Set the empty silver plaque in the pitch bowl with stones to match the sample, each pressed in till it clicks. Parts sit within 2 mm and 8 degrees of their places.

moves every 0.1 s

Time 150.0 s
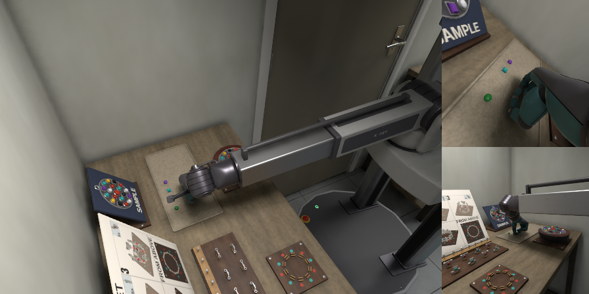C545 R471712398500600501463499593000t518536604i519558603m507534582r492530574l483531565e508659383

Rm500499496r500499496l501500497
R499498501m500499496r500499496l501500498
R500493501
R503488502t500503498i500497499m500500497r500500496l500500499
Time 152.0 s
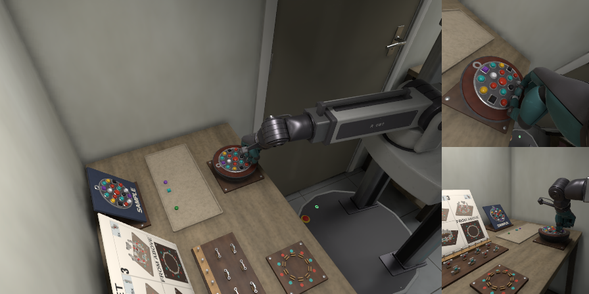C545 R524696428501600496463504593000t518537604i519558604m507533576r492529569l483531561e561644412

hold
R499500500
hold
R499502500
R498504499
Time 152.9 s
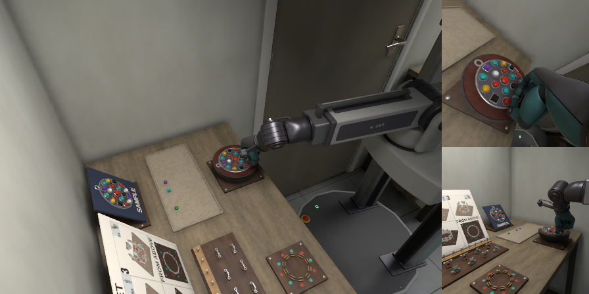C545 R523698427501600496463504593000t518537603i519558603m507533576r492529569l483531561e560646412

R499512500
R499510500
R499503500
R499496500
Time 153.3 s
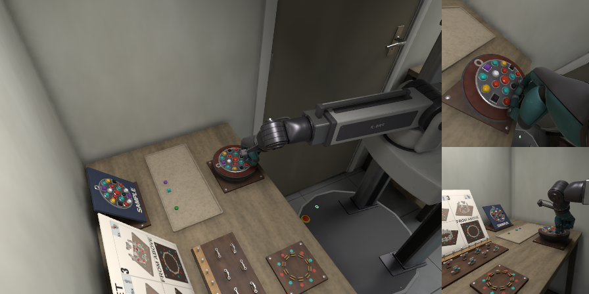C545 R523698427501600496463504593000t518537604i519558603m507533576r492529569l483531561e560646412

R499496501
hold
R500499500
hold
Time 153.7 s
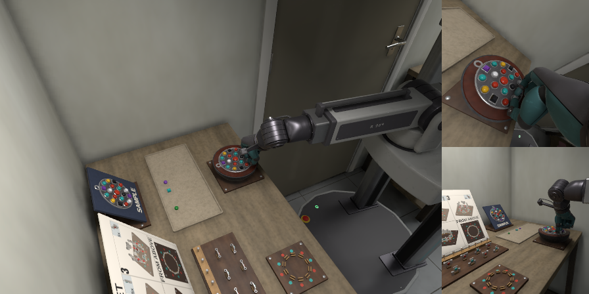C545 R524697427502600496463505593000t518537604i519558604m507533576r492529569l483531561e560645412

hold
R499499500
R499498501
R499498501
R499498500t500502498i501496497r500500498
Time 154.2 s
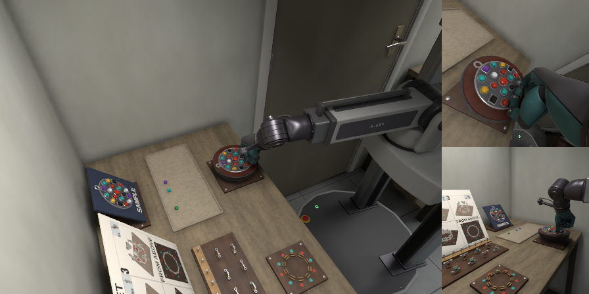C545 R523696427502600496463505593000t518537604i519558604m507533576r492529569l483531561e560644412

hold
hold
hold
R499502500
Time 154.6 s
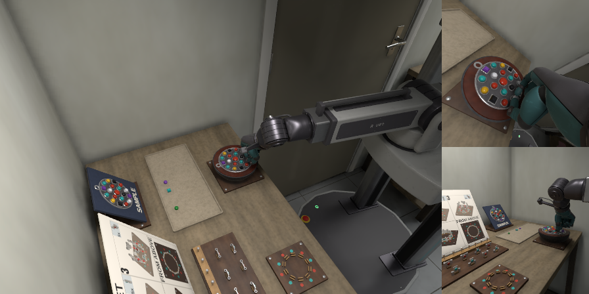C545 R523696427502600496463505593000t518537604i519558603m507533576r492529568l483531561e560644412

R498504500
R498507500
R499508500
R499511500
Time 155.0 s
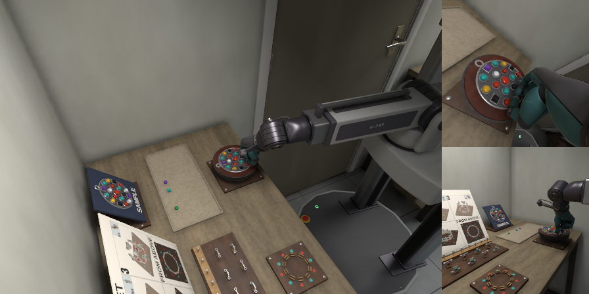C545 R523698427502600496463504593000t518537604i519558603m507533576r492529568l483531561e560646412

R499514500
R499514500
R499512500
R499504501
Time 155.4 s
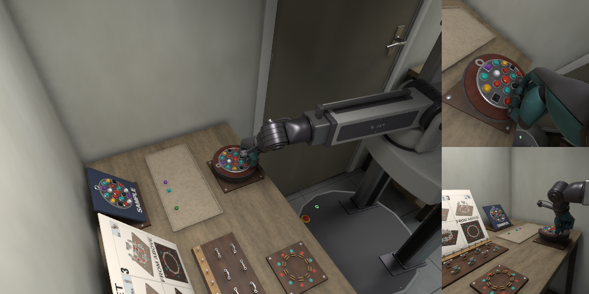C545 R523698427501600496463504593000t518537602i519559601m507533576r492529568l483531561e560647411

R499496501
R499495501
hold
hold
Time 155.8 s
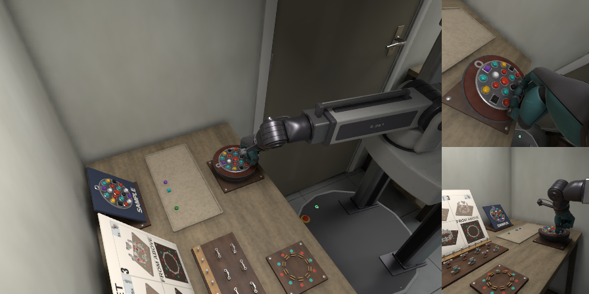C545 R523697427502600496463505593000t518537604i519558603m507533576r492529568l483531561e560645412

hold
R499499500
R499498500
R499497500
hold
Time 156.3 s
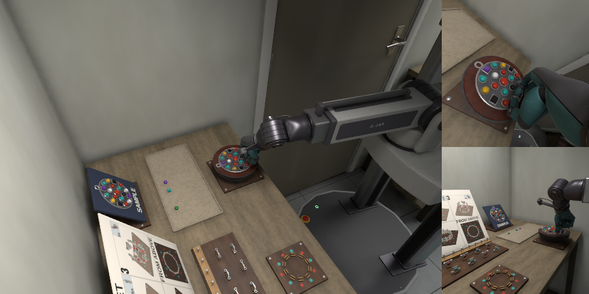C545 R523696427502600496463505593000t518537604i519558603m507533576r492529568l483531561e560644412

R500499500
hold
hold
hold
R496498499
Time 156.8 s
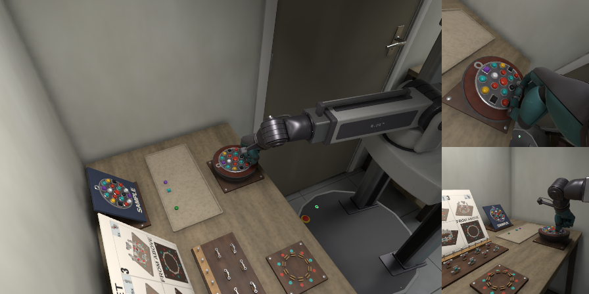C545 R523696427502600496463505593000t518537604i519558603m507533576r492529568l483531561e560644412

R492495497
R485493493
R477493490
R468495485501500500500
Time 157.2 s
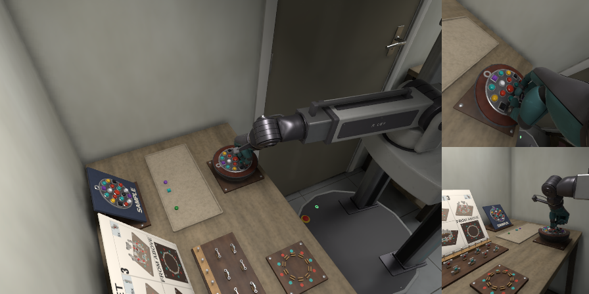C545 R518693424502600496463505593000t518537604i519558603m507533576r492529568l483531561e554642409

R461498482
R457501479501500501500
R455504478501500501500
R455509478501500501500
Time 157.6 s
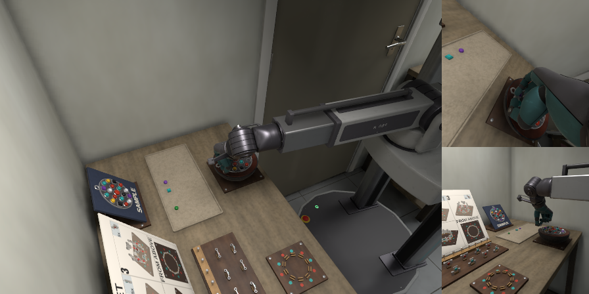C545 R500693415502600498463503593000t518537604i519558603m507533576r492529568l483531561e537642400

R457514480501500501500
R461521482501500501500
R467526484
R477528488501500501500
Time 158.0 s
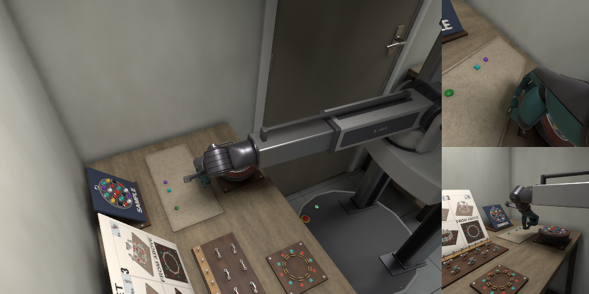C545 R482703406501600500464501593000t518537604i519558603m507533576r492529568l483531561e520650391

R486527493
R493520498
R498514500
hold
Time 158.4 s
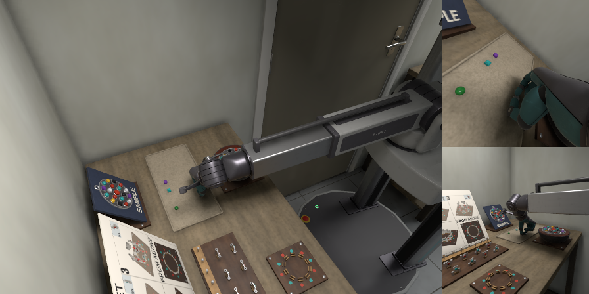C545 R480711405500600500464500593000t518537604i519558603m507533576r492529568l483531561e516658389

R500502500
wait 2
Ri500497499r500500499
Rt500501500i500499500
R499499501t500499500i500501500r499500500
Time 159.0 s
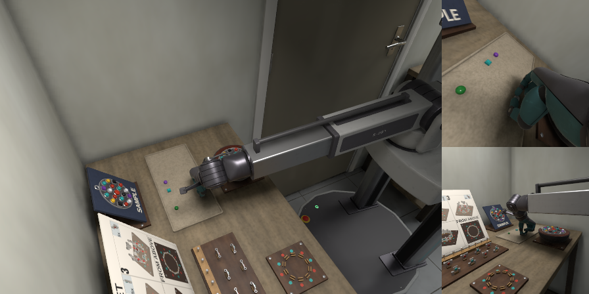C545 R480711405500600500464500593000t518537604i519558603m507533576r492530568l483531561e517658389

Rr499500500
Rt500498500r500500499
Rt500497500i500503501m500501503r500501503l500500504
Ri499504501m500500506r500501506l500501506
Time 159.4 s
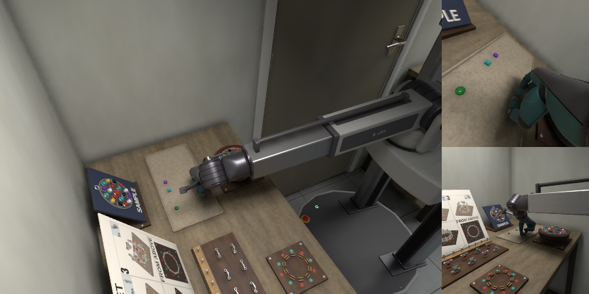C545 R480711405500600500464500593000t518535604i519559603m507533576r492530569l482531562e516658389

Ri499503501m500500506r499501507l500501505
Rm500501503l500502504
R500499500m500501503r500501503l500501502
R500497500m499501503l500501502
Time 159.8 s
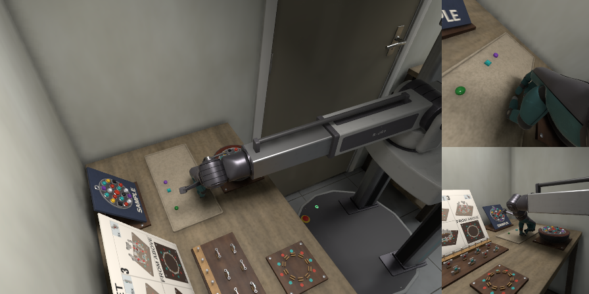C545 R480711405500600500464500593000t518533604i518562604m507534582r491531576l482532567e516658389

R501496501m499501503r500500501l500500502
R502496502m500501502r500500501l500500503
Rm500501502l500500502
R500499501m500502502
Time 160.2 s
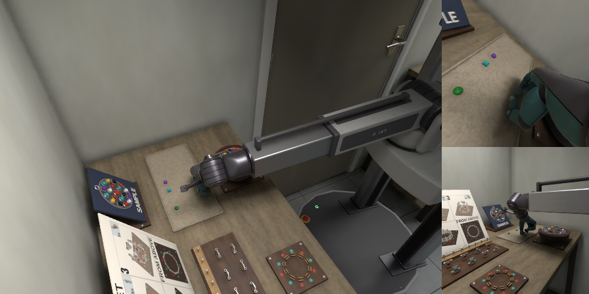C545 R481709405500600500464500593000t518533604i518562604m506535585r491531578l482532570e517657389

Rl500500501
hold
Rt499502500i500499500
R499505500t500505500i501496500
R498510500t500505500
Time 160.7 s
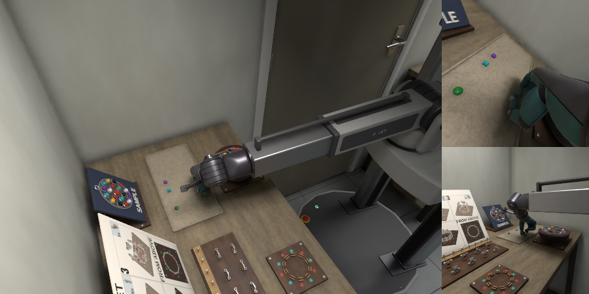C545 R480710405500600500464500593000t517535604i519561604m506536587r491531578l482532570e517657390

R499508500i501495499
Rt500501500i501495499
R500501500t500498499i500498499r500500499
Rt500501498i500497498m500499496r500499496l501500497
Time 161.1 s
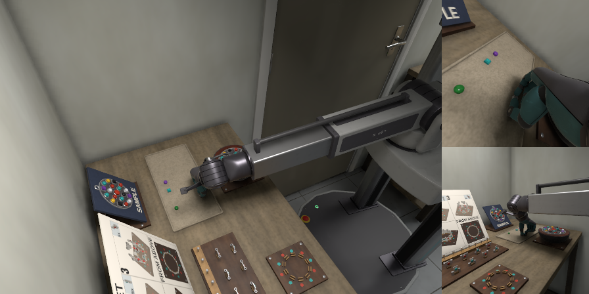C545 R480712405500600500464500593000t518536604i520557604m506536587r491531578l482532570e517659389

Ri500499499m500498496l502499496
Rt500504498i500497499m500498496r500499496
Rm500498496r500499496l501499496
Rm500498496r500499496
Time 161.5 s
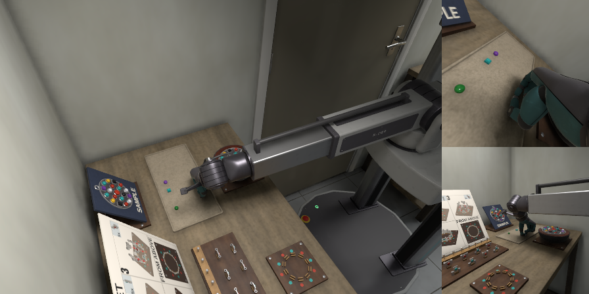C545 R480712405500600500464500593000t518537604i519558604m506534582r492530574l483531566e517659389

R499500501m500499496r500499496l501500497
R499499501m500499496r500499496l501500498
R500495501
R501489501
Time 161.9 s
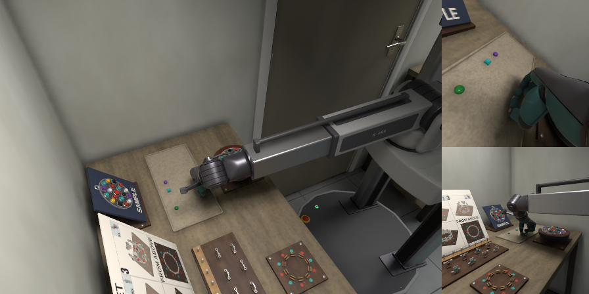C545 R480711405500600500464500593000t518537604i519558604m507533577r492529570l483531562e517658389

R504481503
R509475505499500500500m500500499r500500498l501500500
R519472510
R528473515499500499500
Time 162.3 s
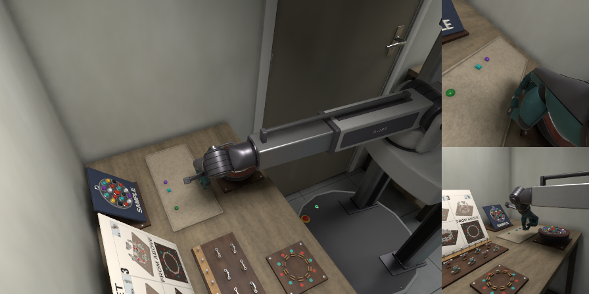C545 R483703407500600499464501593000t518537604i519558604m507533576r492529569l483530562e522650392

R536477518
R540482521499500499500
R543488522
R544494523499500499500
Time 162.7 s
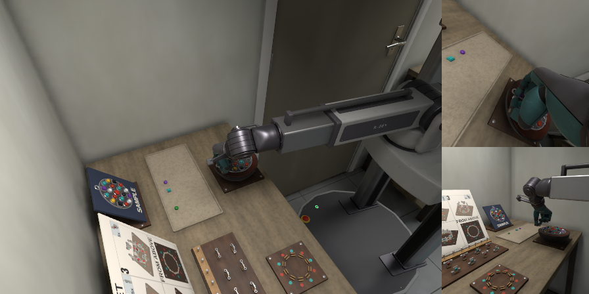C545 R499693415501600498464502593000t518537604i519558604m507533576r492529569l483530561e538642401

R543498522499500499500
R540501521499500499500
R533504517499500499500
R526506514
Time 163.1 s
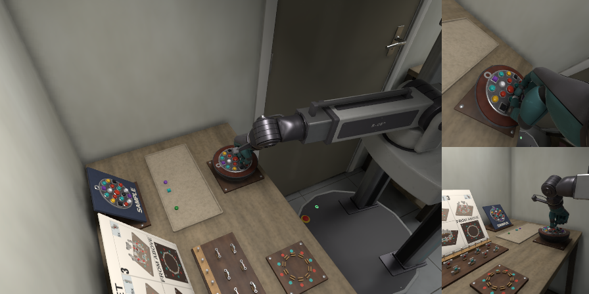C545 R519693425501600496463504593000t518537604i519558604m507533576r492529569l483530561e555642410

R516507509
R508507505
hold
R500502501
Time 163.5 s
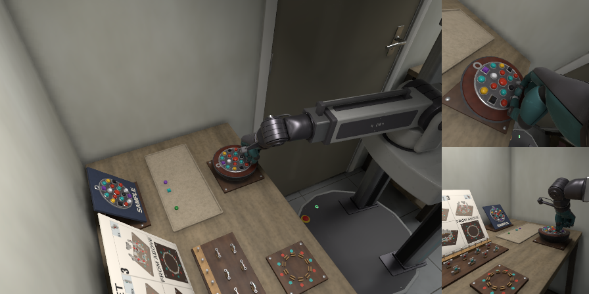C545 R523695428501600496463504593000t518537604i519558604m507533576r492529569l483530561e560644412

hold
hold
R499502499
R499504499
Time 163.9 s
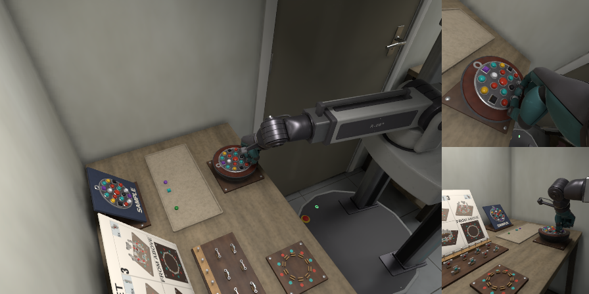C545 R523696427502600496463504593000t518537604i519558604m507533576r492529569l483530561e560644412

R499506500
R499508500
R499511500
R499515500
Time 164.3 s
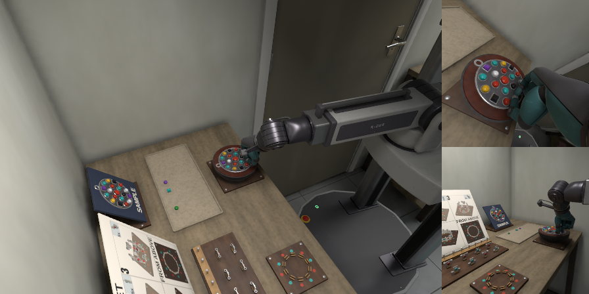C545 R524698427501600496463504593000t518537603i519558602m507533576r492529569l483530561e560646412

R499514500
R499512500499500499500
R499504500
R499496500
